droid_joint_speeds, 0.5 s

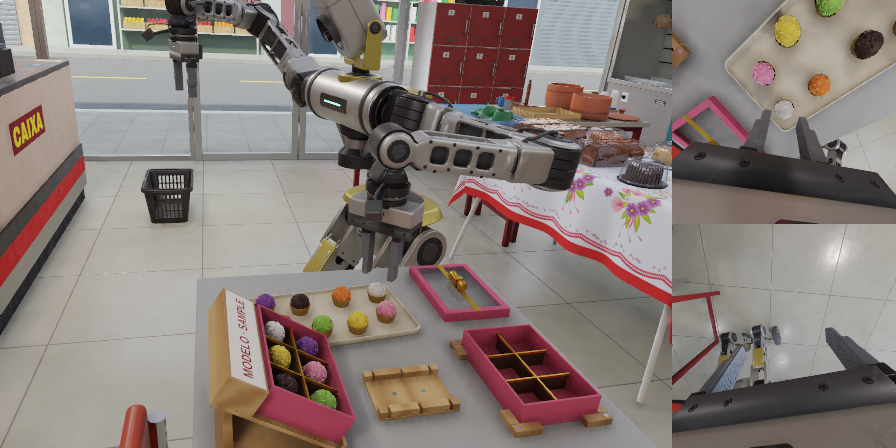R joints -8 122 25 107 -55 95 -153, 352 -354 241, 0 0 -100, 0 -100 0, 110. L joints 104 106 -99 125 -90 96 47, 267 437 62, 0 0 -100, 46 -89 0, 36. Torso joints 323. Camera 748 1056 455, -49 -78 -38, -86 51 6

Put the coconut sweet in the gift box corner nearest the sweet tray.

[0.00, 0.00, 0.00, 0.00, 0.00, 0.00, 0.00, 0.00, -0.09, -0.01, -0.10, -0.02, -0.09, -0.17, -0.01, 0.70, 0.000]
